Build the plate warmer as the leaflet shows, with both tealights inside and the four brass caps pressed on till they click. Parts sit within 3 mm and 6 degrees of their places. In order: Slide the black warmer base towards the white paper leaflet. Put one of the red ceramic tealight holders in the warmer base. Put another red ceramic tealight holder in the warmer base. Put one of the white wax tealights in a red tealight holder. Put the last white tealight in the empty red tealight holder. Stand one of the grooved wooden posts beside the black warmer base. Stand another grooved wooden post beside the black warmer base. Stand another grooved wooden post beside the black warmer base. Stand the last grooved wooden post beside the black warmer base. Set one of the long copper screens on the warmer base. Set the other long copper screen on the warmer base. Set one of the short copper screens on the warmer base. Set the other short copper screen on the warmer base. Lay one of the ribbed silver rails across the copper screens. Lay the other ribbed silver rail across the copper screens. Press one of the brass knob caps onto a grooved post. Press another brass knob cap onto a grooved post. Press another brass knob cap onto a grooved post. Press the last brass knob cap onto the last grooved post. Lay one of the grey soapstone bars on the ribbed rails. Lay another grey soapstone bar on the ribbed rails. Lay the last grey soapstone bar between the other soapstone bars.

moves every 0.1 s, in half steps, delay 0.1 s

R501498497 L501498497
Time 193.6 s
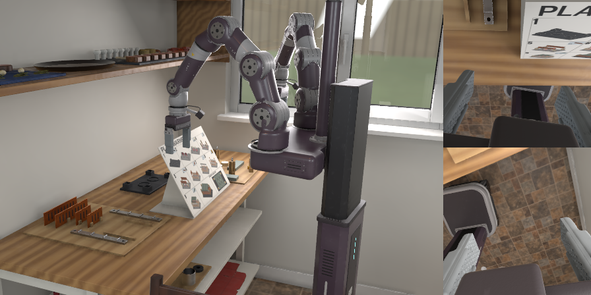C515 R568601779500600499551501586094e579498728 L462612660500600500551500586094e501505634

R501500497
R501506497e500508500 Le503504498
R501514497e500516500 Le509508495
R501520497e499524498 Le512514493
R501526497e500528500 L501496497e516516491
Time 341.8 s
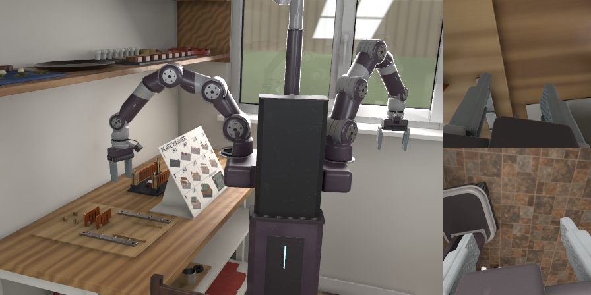C515 R679624716499600500600501491094e638521684 L403649681500600501568499573060e455546677

L486502409500568500500
L487502408498568501500
L492502407498568501500
L497502408497568500500
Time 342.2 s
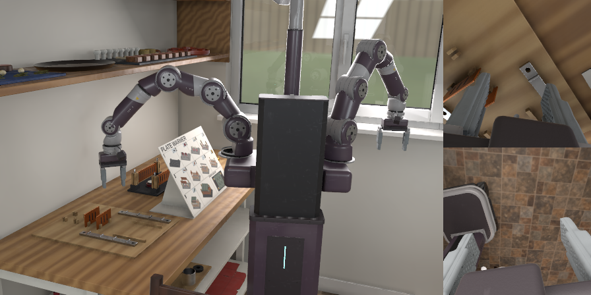C515 R679624716499600500600501491094e638521684 L400649664500600501593500538060e453548666

L499502407497568500500
L502506407498568501500
L504512413498564501500
L506518434498550501500
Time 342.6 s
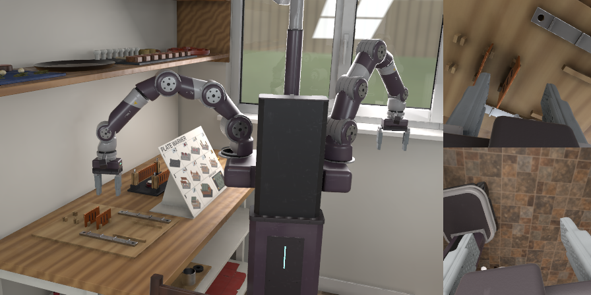C515 R679624716499600500600501491094e638521684 L399650642500600501599500484060e452550656

L505520456498534501500
L505514479499518498500
hold
L500498500498500501500
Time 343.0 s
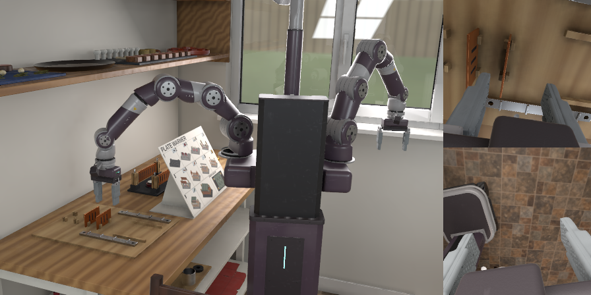C515 R679623715499600500600501491094e638521684 L400654634501600500593499463060e452553650

hold
hold
L492512503500498500482
L483526507500498500466
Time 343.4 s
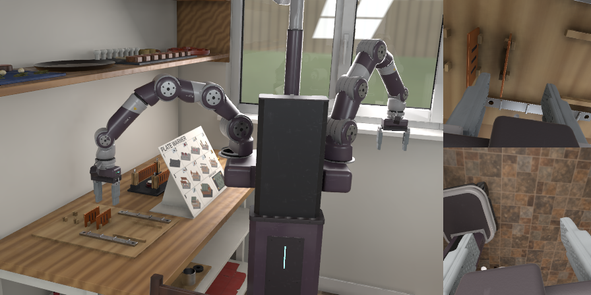C515 R679624715499600500600501491094e638521684 L400654634500600500593500463060e452553650

L481534509
L480536507
L488540504
L497542502
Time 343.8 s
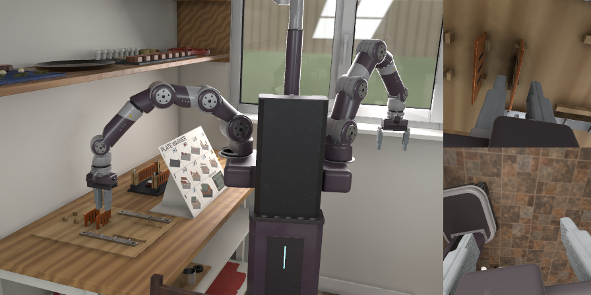C515 R679623716499600500600501491094e638521684 L396662636501600500593499464026e448560650

L501536502500500503500
L503526500
L503514500
hold
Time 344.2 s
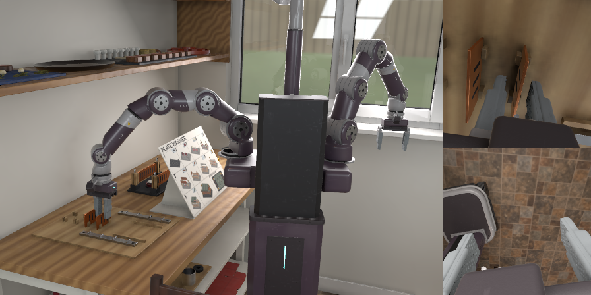C515 R679623715499600500600501491094e638521684 L396669636500600500593500464026e446565650

hold
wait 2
L500498500500500500474
hold
hold
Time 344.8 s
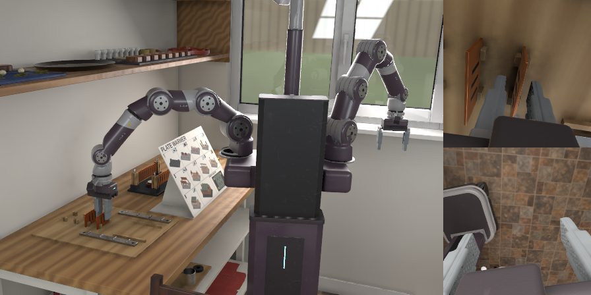C515 R679623715499600500600501491094e638521684 L396669636500600500593500464015e446566650

L501498502
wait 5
L500498503
hold
hold
hold
L501476502
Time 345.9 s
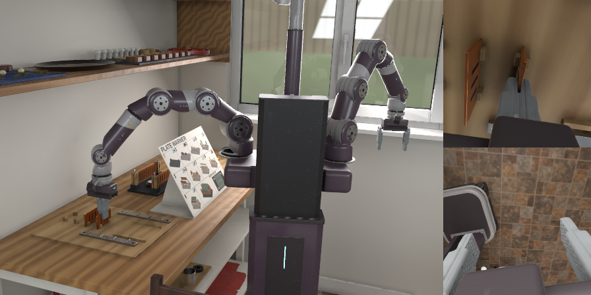C515 R679624715499600500600501491094e638521684 L396669636500600500593500464002e446566650

L500454503
L504434512501504502500
L509428526501508502500
L519430550498518501500
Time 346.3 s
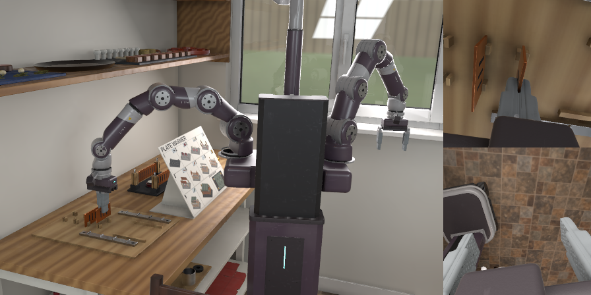C515 R679623715499600500600501491094e638521684 L396661637499600500593501463002e448560651

L528442576497526500500
L534456594497532500500
L536468605499536498500
L539478608500538500500
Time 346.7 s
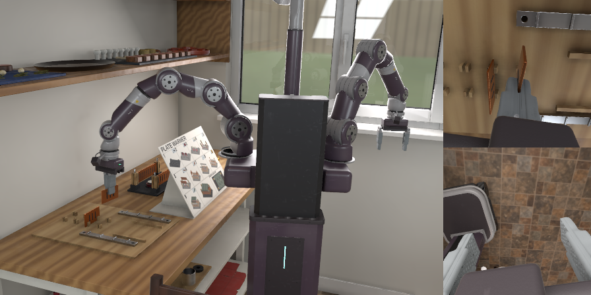C515 R679624715499600500600501490094e638521684 L400650648498600498587501450002e454547660

L537482609498538501500
L538484606498536501500
L539484608498536501500
L537484609500538503500
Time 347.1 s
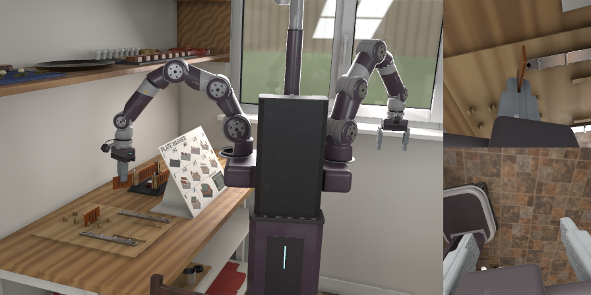C515 R679624716499600500600501491094e638521684 L408645673496600497568500427002e460540672

L537484609501538502500
L539486608500538500500
L539484608498538501500
L537484609500538503500
